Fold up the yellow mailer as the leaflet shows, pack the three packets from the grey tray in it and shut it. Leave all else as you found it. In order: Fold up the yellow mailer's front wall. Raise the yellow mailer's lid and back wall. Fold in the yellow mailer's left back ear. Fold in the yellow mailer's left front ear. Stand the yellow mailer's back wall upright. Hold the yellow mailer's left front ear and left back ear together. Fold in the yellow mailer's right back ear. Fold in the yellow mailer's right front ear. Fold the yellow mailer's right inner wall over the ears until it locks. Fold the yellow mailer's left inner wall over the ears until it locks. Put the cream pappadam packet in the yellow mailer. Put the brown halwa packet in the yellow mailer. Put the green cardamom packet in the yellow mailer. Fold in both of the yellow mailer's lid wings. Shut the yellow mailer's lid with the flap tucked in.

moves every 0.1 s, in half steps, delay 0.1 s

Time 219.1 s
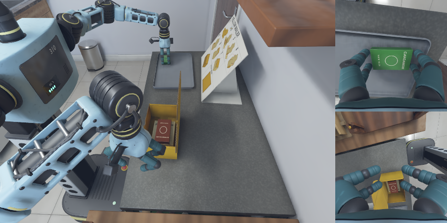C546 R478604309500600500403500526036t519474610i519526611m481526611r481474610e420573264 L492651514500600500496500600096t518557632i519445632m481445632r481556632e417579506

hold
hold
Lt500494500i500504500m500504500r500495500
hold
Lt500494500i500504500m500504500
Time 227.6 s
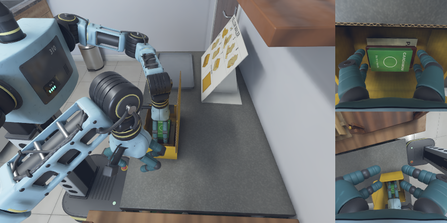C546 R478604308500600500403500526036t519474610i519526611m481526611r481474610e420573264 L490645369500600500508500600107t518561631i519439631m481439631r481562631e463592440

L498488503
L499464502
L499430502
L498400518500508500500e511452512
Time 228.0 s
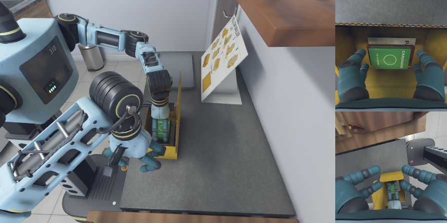C546 R479604308500600500403500526036t519474610i519526611m481526611r481474610e420573264 L490641369500600500508500600106t518561631i519439631m481439631r481562631e463591441

L495384547500520500500
L496386584500536500500e504434573
L497400616500548500500e493436599
L495414636502558501500e480430619
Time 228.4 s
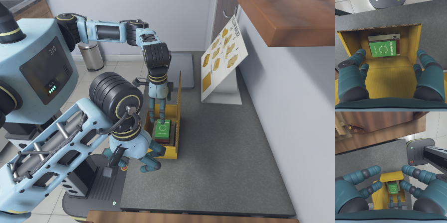C546 R479604308500600500403500526036t519474610i519526611m481526611r481474610e420573264 L490621378501600500522500598106t518561631i519439631m481439631r481562631e465582447

L494422645502562504500e468444616
L493430635502558504500e459446607
L494440612501548503500e460456584
L495460579502534501500
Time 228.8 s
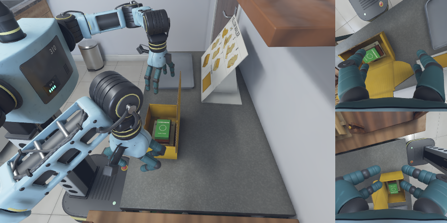C546 R479604308500600500403500526036t519474610i519526611m481526611r481474610e420573264 L490608402501600499555500584106t518561631i519439631m481439631r481562631e460572468

L496478541
hold
L498498503
hold
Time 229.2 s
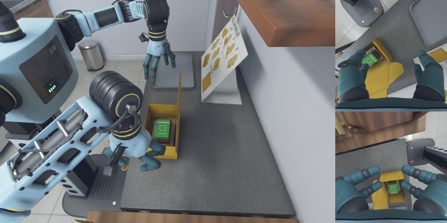C546 R479604308500600500403500526036t519474610i519526611m481526611r481474610e420573264 L490604409500600500564500577106t518561631i519439631m481439631r481562631e456568476

hold
hold
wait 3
B497498502
B488491505
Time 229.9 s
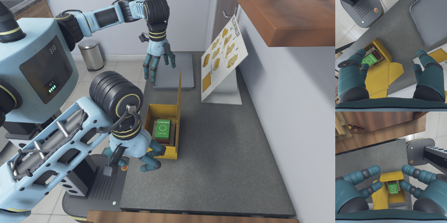C546 R479604308500600500403500526036t519474610i519526611m481526611r481474610e420573264 L490604409500600500564500577106t518561631i519439631m481439631r481562631e456568475

B480484508
B478482509
B485488506
hold
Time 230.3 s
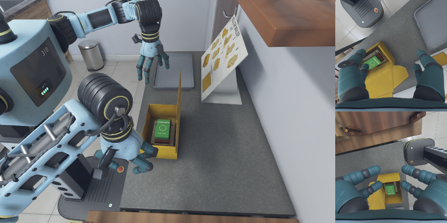C546 R472604306500600500403500524036t519474610i519526611m481526611r481474610e415573261 L481604407500600500562500578106t518561631i519439631m481439631r481562631e447568473

hold
hold
hold
hold
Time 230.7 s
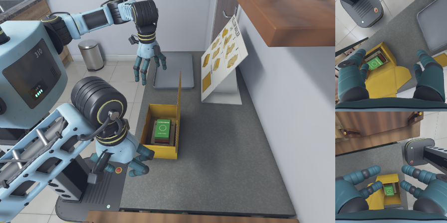C546 R473605306500600500403500523036t519474610i519526611m481526611r481474610e415573260 L481605407500600500562500579106t518561631i519439631m481439631r481562631e445568472

hold
hold
hold
hold
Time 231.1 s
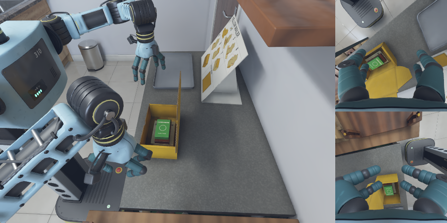C546 R471604305500600500403500523036t519474610i519526611m481526611r481474610e414573260 L480604406500600500562500579106t518561631i519439631m481439631r481562631e445568472

hold
hold
hold
Rt500497503i500502503m500502503r500497503
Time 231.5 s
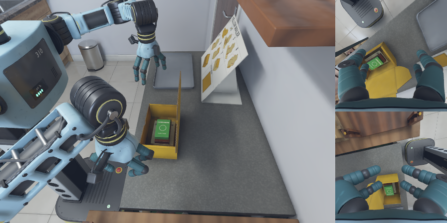C546 R472604305500600500403500523036t519474610i519526611m481526611r481474610e414573260 L480604406500600500562500579106t518561631i519439631m481439631r481562631e445568472

Rt500488513i500512513m500512513r500488513
Rt500475519i500526519m500526519r500474519
Rt500468516i500534516m500534516r500466516
Rt500474508i500529509m500528509r500472509
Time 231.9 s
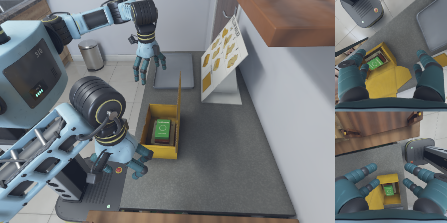C546 R472604305500600500403500523060t519461623i519538622m481538623r481462622e414573260 L480604406500600500562500579106t518561631i519439631m481439631r481562631e445568472

Rm500517502
Rt500494500i500507500
Rm500502500
Rt500501500i500499500m500499500r500501500 Lt500499500i500501500
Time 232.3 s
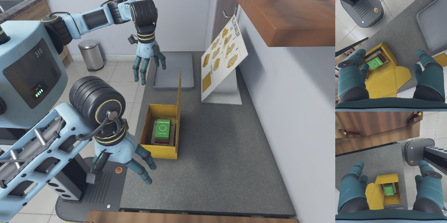C546 R472604305500600500403500523112t519434631i519566631m481566631r481435631e414573260 L480604406500600500562500579106t518561631i519439631m481439631r481562631e445568472

R506496509500498500500t500512500i500488500m500488500r500512500 L506496499500508500500t500488500i500511500m500511500r500489500
R520490523503496499500m500488500 L518490498497522501500i500511500
R536484536503494499500t500511500i500489500m500489500r500511500e538482530 L534484496497538501500t500489500i500511500m500511500r500489500
R548480547504492501500t500510499i500490499m500489499r500510499e550474541 L544482496496548499500t500489499i500510499m500510499r500490499
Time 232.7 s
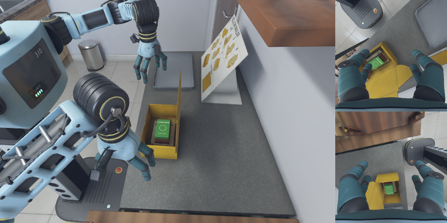C546 R474603307500600501402500522095t519445631i519556632m481556631r481445632e416573261 L482603406500600499568501573086t518551631i519448632m481448632r481552632e446568471

R555478551506492499500t500511500i500489500m500489500r500511500 L549478495494554498500t500488500i500511500m500511500r500490500
R558476554506492499500t500511500i500489500m500489500r500511500 L551478493494558498500t500488500i500511500m500511500r500489500e517492468
R557474555504492498500t500512500i500489500m500488500r500512500 L551476493494558498500t500488500i500512500m500512500r500488500e514482468
R555476554504492498500t500511500i500489500m500488500r500511500e549472557 L551476493495558497500t500490500i500512500m500511500r500489500e513484466
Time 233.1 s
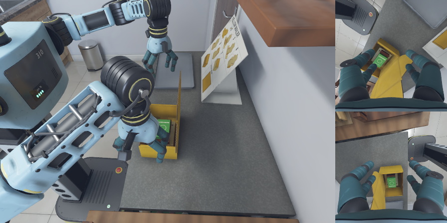C546 R484600316499600504401498517070t519458631i519544631m481544631r481457631e425569269 L492600404499600496588503547060t518537631i519460631m481460631r481541631e448567466

R555478554507492497500t500512500i500489500m500488500r500511500e545476559 L552478494495558497500t500495500i500510500m500510500r500489500
R557476555507492497500t500505500i500489500m500490500r500510500e543476565 L553478492493558496500t500497500i500505500m500505500r500495500
R558484554505492496500t500505500i500495500m500495500r500505500e540484566 L553488492493556496500t500499500i500501500m500501500r500499500
R557496551505492496500t500501500m500499500r500501500 L554500491494552494500t500494499i500507498m500507498r500493498
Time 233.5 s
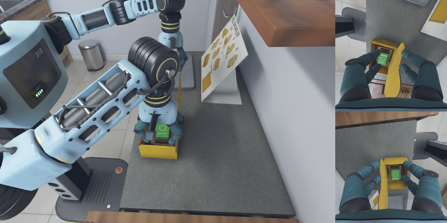C546 R495596326499600507401498512046t519470631i519532631m481531631r481469631e434564279 L501596403498600493599503513043t518529631i519470631m481470631r481531631e451565460

R546512538t500507498i500493498m500492498r500508498 L544514491496538495500t500499500i500502500m500502500r500498500
R533528522t500502499i500498499m500498499r500502499 L529526493t500496499i500508498m500508498r500492498
R516530508t500505499i500491498m500492498r500509498 L514526497t500502500i500498500m500499500r500501500
R506518502t500498501i500501501m500502501r500499501 Lr500501500
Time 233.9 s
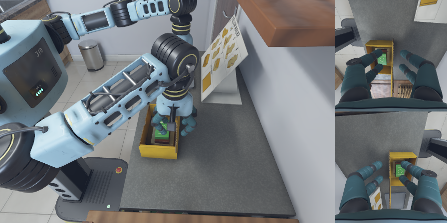C546 R503599332499600509400498509037t519474630i519527630m481526630r481473630e439563289 L509599401498600491600502492034t518526630i519475630m481475630r481526630e453564453

Rm500502501r500498501 L498504499i500496501m500497501
Ri500503501
R497498501500498500500
R497500501
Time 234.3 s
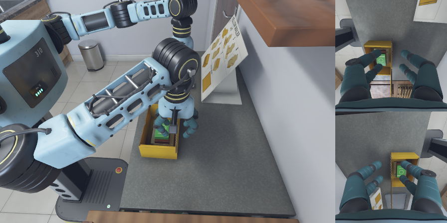C546 R504600332500600509400499509039t519473631i519528631m481527631r481473631e439565289 L509600401498600491600501492040t518528631i519472631m481472631r481528631e453565453

hold
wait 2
R496498499
L497498498
R496498499
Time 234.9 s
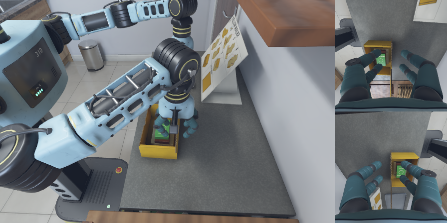C546 R503600332500600509400499508039t519472631i519528631m481528631r481472631e440565289 L509600401498600491600501492040t518528631i519472631m481472631r481528631e453565453

R496498499
hold
hold
R496514502500502500500t500505500i500495500m500495500r500505500 L496514499t500496500i500505500m500505500r500496500
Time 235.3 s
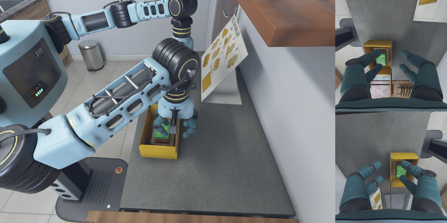C546 R503600332500600509400499508039t519472631i519528631m481528631r481472631e439565289 L509600401498600491600501492040t518528631i519472631m481472631r481528631e453565453

R496530502 L495530497
R498544503500502500500t500505500i500495500m500495500r500505500 L495546497t500496500i500505500m500505500
R498550503t500505500i500495500m500495500r500505500 L496552495t500496500i500505500m500505500r500496500
R497550505t500505500i500495500m500495500r500505500 L496550495t500496500i500505500m500505500r500496500
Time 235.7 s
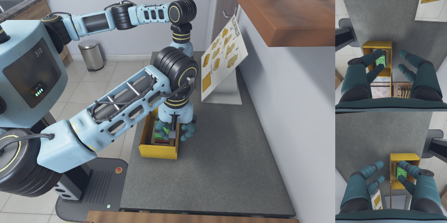C546 R503605332500600509400499509029t519478631i519523631m481523631r481477631e439567288 L509605400498600491600501492031t518524631i519477631m481477631r481524631e453568454

R497544505t500505500i500495500m500495500r500505500 L495546497t500496500i500505500m500505500
R498534503t500505500i500495500m500495500r500505500 L497534498t500496500i500505500m500505500r500496500
R498524503t500505500i500495500m500495500r500505500 L496524499t500496500i500505500m500505500r500496500
Rt500505500i500495500m500495500r500505500 Lt500496500i500505500m500505500
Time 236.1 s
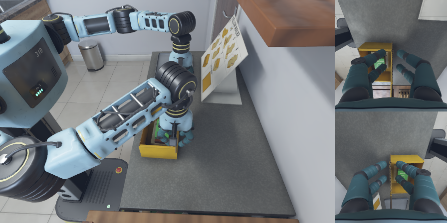C546 R503613333500600509400499509017t519484631i519517631m481517631r481483631e439571288 L509613399498600491600501492020t518518631i519482631m481483631r481520631e453572454

R497504501t500505500i500495500m500495500r500505500 L497504501t500496501i500505500m500505500r500496501
Rt500505500i500495500m500495500r500505500 Lt500496501i500505500m500505500r500496501
Rt500505500i500495500m500495500r500505500 Lt500496500i500505500m500505500r500496500
Rt500505500i500495500m500495500r500505500 Lt500494500i500505500m500505500r500495500
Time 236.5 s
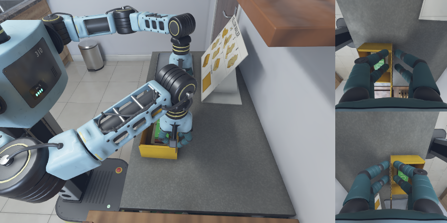C546 R503614333500600509400499509005t519490631i519511631m481511631r481489631e439572287 L509614399498600491600501492009t518514631i519488631m481488631r481515631e453572455

Rt500505500i500495500m500495500r500505500 Lt500494500i500505500m500505500r500495500
Rt500501500i500499500m500495500r500505500 Lt500495500i500505500m500505500r500495500
R496500499500504500500t500503498i500495498m500496498r500504498 L496498499500496500500t500500499i500504500m500504500r500495500
R490500501500522500500t500507496i500490495m500491495r500508495 L488498499501476498500i500500499m500500499r500495500
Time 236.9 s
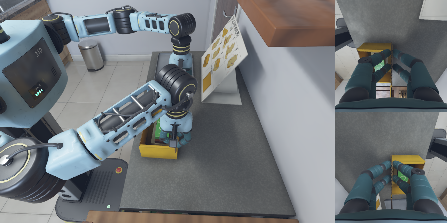C546 R503614333500600509400499509001t519493632i519509632m481508632r481492632e439572287 L509614399498600491600501492000t518509632i519492632m481493632r481510631e453572454

R483500503498544499500t500510495i500486493m500487493r500512493e493498488 L481500499501452498500t500495498i500505498m500504498r500496498
R474498507498570499500t500509496e489496481 L473500497501428498500t500491497i500508496m500509496r500492496e493500522
R469498510498588499500r500510495e489496481 L467498492500412500500t500488496i500513494m500515493r500488494
R469498518501602498500i500488494e491500484 L466498487500398500500
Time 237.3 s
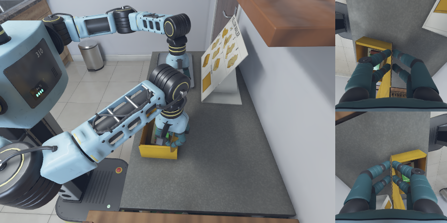C546 R501614334503600508408500538000t519493631i519508631m481508631r481494630e438571285 L506614399502600492597500523000t518508631i519494631m481493631r481508631e452573457

R470498523501608498500e496498492 L466498482498392499500t500490496
R472498527501608498500 L470498477499392497500
R475500529502606497500 L472500474498394496500
R479502532502604494500 L473502472497396493500
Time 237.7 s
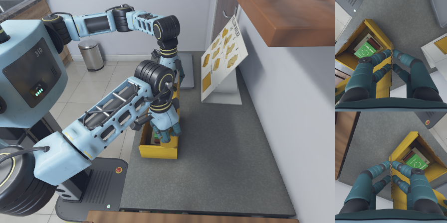C546 R496614338509600504449501586000t519493631i519507631m481508631r481494630e436571282 L501614396508600495564499577000t518508631i519494631m481494631r481508631e451572460

R480502533504602491500 L476502472495398489500
R479504532506594484500e504500508 L476504472491406484500
R477508528507582476500e498498496 L473508475490418476500e501508503
R472514517505554467500e498500496 L470514484490446469500e492506519
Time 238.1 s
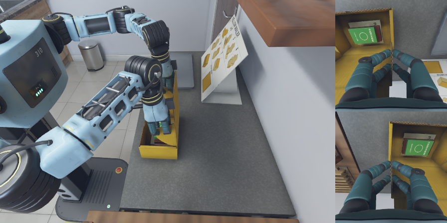C546 R493615343517599498507500600000t519493631i519507631m481508631r481493630e437571284 L497615391517599499508500600000t518508631i519494631m481494631r481508631e452573458

R467518509502528461500 L466518494492474461500
R463522504500508457500 L464522500495492458500
R463524501499502456500 L463526501496498456500
R467526502497500457500 L467528502496500456500
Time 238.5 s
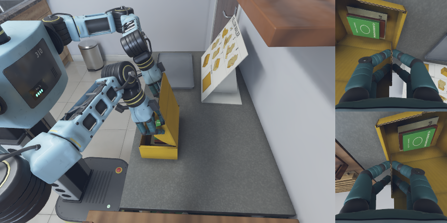C546 R488618345540592495524495597000t519493631i519507631m481508631r481494630e435572279 L492618390540592499491505599000t518508631i519494631m481494631r481508631e450574463

R470528502498500460500 L470530502496500459500
R473528501498500460500 L474530502498500460500
R476528500498500460500 L476532503498500460500
R477530502497498462500 L479532503498502460500
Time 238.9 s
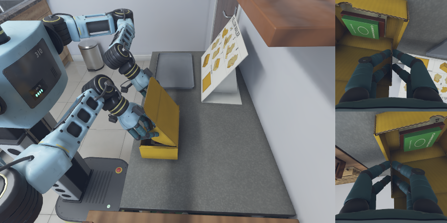C546 R483623345562578493522491597000t519493631i519507631m481508631r481494630e431575275 L487623390562579497493509599000t518508631i519494631m481494631r481508631e447578468

R480528501496498463500 L481532504499504463500
R484520502498498474500 L486522503501502474500
hold
L497504501
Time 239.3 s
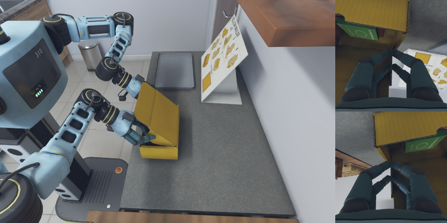C546 R481628345576565493519489598000t519493631i519507631m481508631r481493630e431580275 L485627391576565495497511599000t518508631i519494631m481494631r481508631e446583469

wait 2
R497496501498500499500
Rt500506497i500491496m500490495r500507497
Rt500502499i500497499m500496499r500502499
Rt500499500i500501500m500501500r500499500
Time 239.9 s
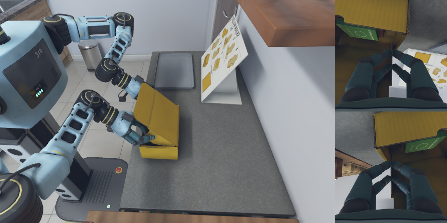C546 R481628346576564493519489598000t519493631i519508631m481508631r481493630e431581275 L485627391576564495497511599000t518508631i519494631m481494631r481508631e446583469

Rt500497500i500503500m500503500r500497500
Rt500495500i500505500m500505500r500495500
Rt500483499i500516500m500516500r500483500
Rt500473498i500527500m500527500r500473500
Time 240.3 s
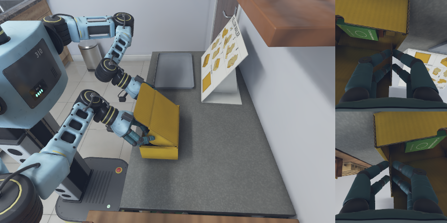C546 R481628345576564492519489598008t519487632i519512631m481512631r481489631e431581275 L484628391576564495497511599000t518508631i519494631m481494631r481508631e446583469

Rt500463497i500535500m500535500r500465500
Rt500459498i500539500m500538500r500462500
Rt500472500i500533499m500532499r500467499
Rt500487501m500521499r500479499
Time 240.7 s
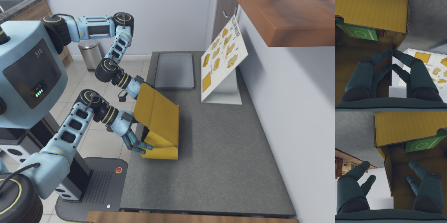C546 R481628345576564492519489598092t519442630i519551632m481551633r481450632e431581275 L484628391576564496497511599000t518508631i519494631m481494631r481508631e446583469

Rt500496501
Rm500505499
hold
Ri500501500m500503499
hold
R497498501m500503498
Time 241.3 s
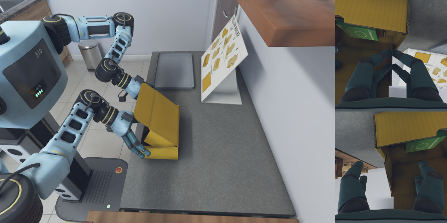C546 R481628345576564492519489598112t519434631i519566631m481565632r481434631e431581275 L485628391576564496497511599000t518508631i519494631m481494631r481508631e446583469

R490492501m500503498
R479484503
R462474503500498500500e500484500
R450468503499498502500m500501500
R453478488498496511500m500499501
